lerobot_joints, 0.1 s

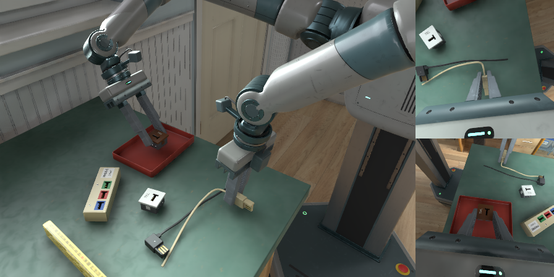R joints -45 110 23 92 144 -70 77, 497 -463 47, -9 60 -80, 99 14 0, 44. L joints 120 -13 -128 92 -50 42 -13, 511 -188 28, 0 -14 -99, -100 3 0, 15. Torso joints 579. Camera 950 102 560, -62 -52 -59, -66 75 3
{"right_j1.pos": -45.1, "right_j2.pos": 110.0, "right_j3.pos": 22.8, "right_j4.pos": 91.7, "right_j5.pos": 144.4, "right_j6.pos": -70.0, "right_j7.pos": 76.6, "right_grip.pos": 34, "left_j1.pos": 120.4, "left_j2.pos": -13.3, "left_j3.pos": -128.2, "left_j4.pos": 91.6, "left_j5.pos": -49.8, "left_j6.pos": 42.0, "left_j7.pos": -13.3, "left_grip.pos": 12, "t1.pos": 579.0}

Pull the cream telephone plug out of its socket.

{"right_j1.pos": -47.0, "right_j2.pos": 109.7, "right_j3.pos": 23.1, "right_j4.pos": 91.3, "right_j5.pos": 144.6, "right_j6.pos": -68.7, "right_j7.pos": 75.1, "right_grip.pos": 27, "left_j1.pos": 118.8, "left_j2.pos": -12.9, "left_j3.pos": -127.6, "left_j4.pos": 91.5, "left_j5.pos": -52.6, "left_j6.pos": 42.3, "left_j7.pos": -11.5, "left_grip.pos": 0, "t1.pos": 578.9}
